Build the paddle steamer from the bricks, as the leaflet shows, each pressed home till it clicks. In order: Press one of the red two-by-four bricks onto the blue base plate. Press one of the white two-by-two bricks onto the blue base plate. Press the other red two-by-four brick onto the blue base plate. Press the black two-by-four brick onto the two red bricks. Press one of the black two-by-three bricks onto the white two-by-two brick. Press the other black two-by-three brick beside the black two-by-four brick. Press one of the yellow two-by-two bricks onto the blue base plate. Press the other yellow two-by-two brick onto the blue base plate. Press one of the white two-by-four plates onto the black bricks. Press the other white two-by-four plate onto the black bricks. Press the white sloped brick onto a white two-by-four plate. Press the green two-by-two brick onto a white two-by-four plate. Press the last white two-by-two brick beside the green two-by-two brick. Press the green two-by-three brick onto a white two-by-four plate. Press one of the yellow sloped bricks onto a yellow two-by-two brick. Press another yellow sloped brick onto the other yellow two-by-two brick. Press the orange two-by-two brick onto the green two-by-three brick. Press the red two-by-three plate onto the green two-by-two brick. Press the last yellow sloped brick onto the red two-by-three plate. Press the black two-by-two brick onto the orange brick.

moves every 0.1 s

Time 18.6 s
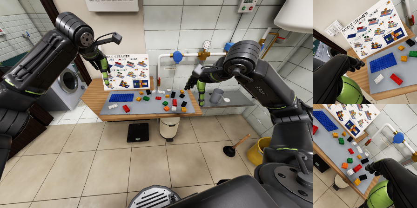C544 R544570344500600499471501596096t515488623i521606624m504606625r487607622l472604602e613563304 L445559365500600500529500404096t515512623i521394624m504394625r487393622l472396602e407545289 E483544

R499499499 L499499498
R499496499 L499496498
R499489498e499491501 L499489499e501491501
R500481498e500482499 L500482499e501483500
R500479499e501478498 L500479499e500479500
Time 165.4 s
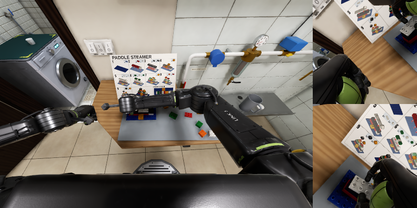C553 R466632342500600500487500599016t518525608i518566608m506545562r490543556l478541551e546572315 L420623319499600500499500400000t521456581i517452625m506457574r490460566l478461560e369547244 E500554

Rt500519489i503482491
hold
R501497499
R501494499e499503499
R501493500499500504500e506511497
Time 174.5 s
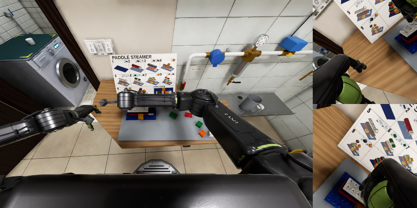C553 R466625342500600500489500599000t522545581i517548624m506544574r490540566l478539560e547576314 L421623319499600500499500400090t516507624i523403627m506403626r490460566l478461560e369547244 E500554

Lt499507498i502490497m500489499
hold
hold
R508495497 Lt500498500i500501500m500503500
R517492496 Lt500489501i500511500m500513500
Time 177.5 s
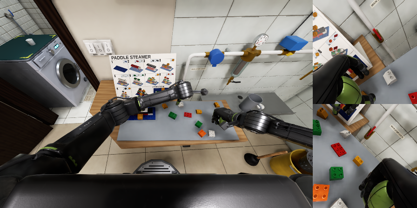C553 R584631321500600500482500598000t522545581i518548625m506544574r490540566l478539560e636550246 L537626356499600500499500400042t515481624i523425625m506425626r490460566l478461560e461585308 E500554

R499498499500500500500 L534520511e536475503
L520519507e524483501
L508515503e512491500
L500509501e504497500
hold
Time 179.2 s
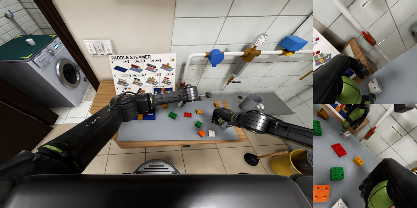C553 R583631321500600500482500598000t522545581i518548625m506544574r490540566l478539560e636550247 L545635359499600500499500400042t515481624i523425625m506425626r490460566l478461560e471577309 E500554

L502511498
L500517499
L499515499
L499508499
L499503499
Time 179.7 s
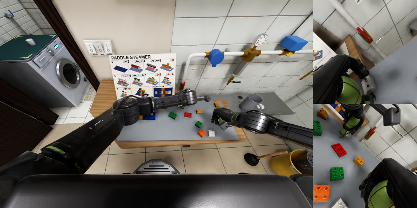C553 R583631321500600500482500598000t522545581i518548625m506544574r490540566l478539560e635550247 L546642359499600500498500400042t515481624i523425625m506425626r490460566l478461560e473580307 E500554

hold
hold
hold
Lt500487500i500511500m500512500
hold
Li500511500m500508500
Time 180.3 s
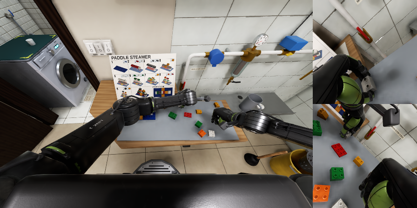C553 R583631321500600500481500598000t522545581i518548625m506544574r490540566l478539560e636550247 L546642359499600500498500400028t515475625i524432626m506432627r490460566l478461560e473580307 E500554

Lt501491498i500503499m500504498r500500499l501500499
Lt502478492i499508497m500509495r500500497l501500497
Lt504466486i498514494m499515492
Li498515495r500500497l501500497
Lt503467487i498518495m499518493r500500497l501500498
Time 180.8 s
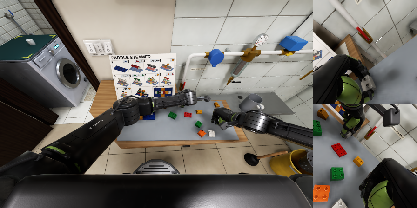C553 R583631321500600500481500598000t522545581i518548625m506544574r490540566l478539560e636550247 L546642359499600500498500400026t515472624i524432625m506432625r490460563l479460557e473580307 E500554

Lr500500497l501500498
Lr500500497l500500498
L498495499500502500500
L498489498500505500500r500499497l500500498
L495483498500511500500
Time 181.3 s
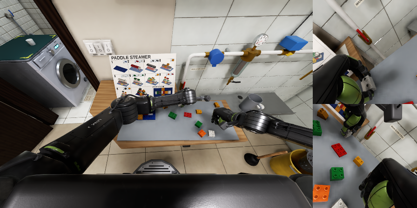C553 R583631321500600500481500598000t522545581i518548625m506544574r490540566l478539560e635550247 L545639359499600500493500400025t515473624i524432625m506432625r490460559l479460554e472580308 E500554

L492481497500519500500r500499498l500499498
L488481496500526500500e465490514
L485482495500530500500i497517494r500499498e461488513
L483484494499532500500e461488510
L483486493499532500500r499499499l500499499e463489507
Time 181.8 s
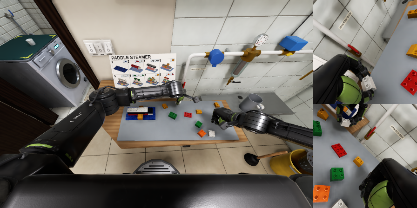C553 R583631321500600500481500598000t522545581i518548625m506544574r490540566l478539560e636550247 L539630356499600500444500417025t515473624i524432625m506433625r490459557l478459552e453575314 E500554

L482489494499532500500e467489505
L481491494499533500500e471489503
L481492494500533500500m500517493r500499499e476490502
L482493493500533500500
L481494493499533500500
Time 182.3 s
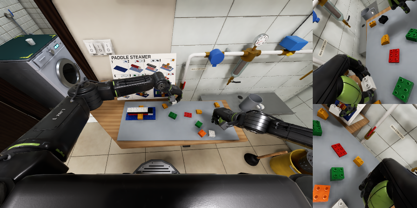C553 R583631321500600500481500598000t522545581i518548625m506544574r490540566l478539560e636550247 L530627353499600501409499458025t515473624i524432625m507433625r490458556l478458551e438569316 E500554

L481494493499533500500
L481495493499533500500
L481496493499534500500
L481496493500534500500
L482497493500533500500
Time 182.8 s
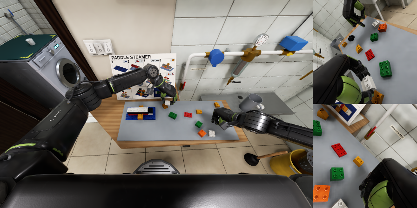C553 R583631321500600500481500598000t522545581i518548625m506544574r490540566l478539560e636550247 L520624350499600500402499518025t515473624i524432625m507433625r490457556l478458551e436570315 E500554

L482497493500533500500
L481497492500533500500
L480497493500533501500
L480497493500533501500e517489505
L480497493500533501500
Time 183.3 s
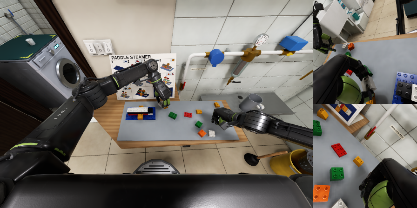C553 R583631321500600500482500598000t522545581i518548625m506544574r490540566l478539560e636550246 L510623347500600500430499571025t515473624i524432625m507433625r490457556l478458551e442568316 E500554

L479498493500532501500
L478499492499532500500
L477499492499532500500
L477500492500530501500
L477501492500527501500
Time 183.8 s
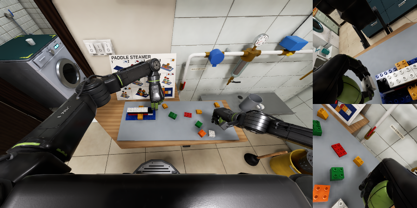C553 R583631321500600500482500598000t522545581i518548625m506544574r490540566l478539560e636550247 L497623343500600500487500599025t515473624i524432625m507433625r490457556l478458551e446566317 E500554

L482505493500519500500
L489509496500508500500
L495510498
L498505499500500501500
hold
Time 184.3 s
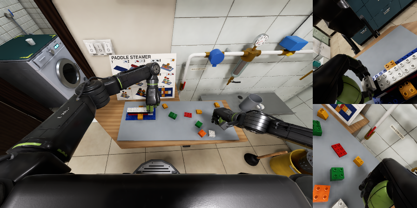C553 R583631321500600500481500598000t522545581i518548625m506544574r490540566l478539560e636550247 L494627342499600500499500600025t515473624i524432625m507433625r490457556l478458551e445568317 E500554

hold
hold
Rt499500502i499503501m500500501
Rt499498517i499517503m500501511
Rt496481538i501532505m499513534
Rt495458540i502548500m499543547l501500500
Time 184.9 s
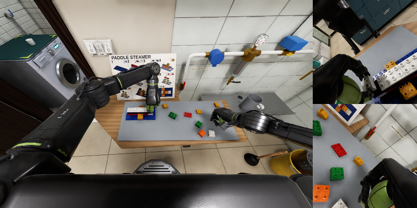C553 R583631321500600500481500598008t519536609i517569629m505549599r490540566l478539560e636550247 L494627342499600500499500600025t515473624i524432625m507433625r490457556l478458551e445568317 E500554

Rt495448524i505542497m501557537
Rt498463507i506526496m502548516
Rt499481498i505511497m501524501
Rt500493498m500509499 Lt505467486r500499500
hold
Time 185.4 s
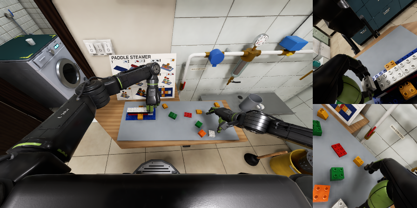C553 R583631321500600500481500598096t515489623i524605624m506605625r490540566l478538560e636550247 L494627342499600500499500600025t516473624i524432625m507433625r490457556l478458551e445568317 E500554

hold
R498496499500502500500t500514501i500488501m500488500 L498500501
R496494499500505500500t500517501 L497501503
R491494500500510500500t500515501i500488500m500488500 L498502502
R488495500500515500500t500513500i500490500m500488500 L499502500
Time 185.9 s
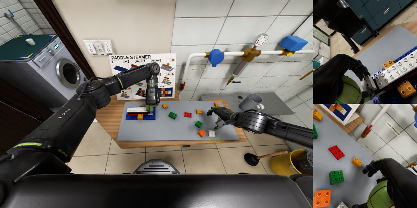C553 R581629321500600500492500600072t515505624i524592625m506592625r490540566l478538560e636550248 L493628343499600500499500600025t516473624i524432625m507433625r490457556l478458551e446568317 E500554

R486497500500518500500t500515500i500489500m500488500 L498503499
R486498500500519500500i500488500m500488500 L497503499e501498501
R486499501500520500500t500504500i500489500m500489500 L498504499
R487500501500520500500t500502500i500495500m500495500 L499503500
R487501500500520500500t500498500i500499500m500499500e490515530 Lt503467487
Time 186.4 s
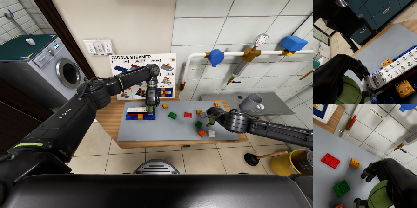C553 R575629321499600500529500596044t515517624i524577626m506577625r490540566l478538560e633558260 L493630343499600500499500600025t516473624i524432625m507433625r490457556l478458551e446568317 E500554

R487501500500520500500t500508499i499496499m500497499r500500499l501501499e487515532 L499500499
R487502500500520499500t500502500i500498500m500498500l501501500
R488504500500520499500t500508499i500495499m500495499l500500499
R489506500500518500500t500498500i500501500m500500501l500500501
R491507500500516500500i500501500m500501500l500499500
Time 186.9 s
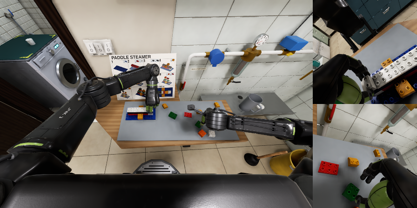C553 R569632322500600500560500580037t515522624i524574625m506574625r490540566l479539560e625567276 L493630343499600500499500600025t516473624i524432625m507433625r490457556l478458551e446568317 E500554

R494507499500511500500r500500501l501500500
R497506499500506500500
hold
hold
hold
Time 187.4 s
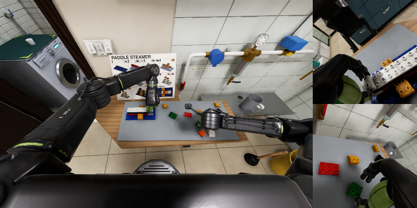C553 R568634322500600500567500574041t515519624i524575625m506575625r490540566l479539560e622570279 L493630343499600500499500600025t516473624i524432625m507433625r490457556l478458551e446568317 E500554

R498503500500501500500 L498500499500504499500
R497508501 L496500499500507499500
R497512501 L497500498501506500500
R498512500 L499500498
R499509499 L499500499500499500500
